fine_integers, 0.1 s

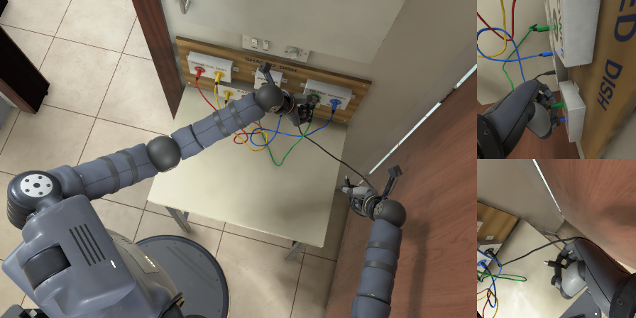R 615 -268 159, -10 83 -55, 54 -42 -73, 0, tips 16 39 103, 19 58 108, 7 45 63, -10 44 55, -22 42 51. L 757 -65 205, 81 -53 -25, 21 -14 97, 0, tips 13 -41 104, 18 -61 108, 7 -45 62, -10 -43 56, -22 -42 51. Base. Camera 181 -246 1368, 24 20 -95, 64 -77 0
61522,-26761,15941,-20611,-6691,-2226,0,1555,3890,10326,1865,5772,10787,658,4494,6294,-989,4361,5548,-2191,4212,5078,75749,-6458,20520,16540,8885,6915,0,1347,-4064,10364,1793,-6084,10804,662,-4543,6209,-992,-4299,5585,-2181,-4232,5058,0,0,0

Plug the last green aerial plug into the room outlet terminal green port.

61847,-26727,15708,-20627,-6650,-2196,59,2236,6423,8330,2546,2836,8349,659,4496,6285,-996,4374,5539,-2165,4212,5067,76595,-5912,20205,16546,8903,6977,0,2275,-6635,8225,2636,-2781,8268,661,-4540,6164,-1005,-4290,5573,-2180,-4246,5012,23,0,2
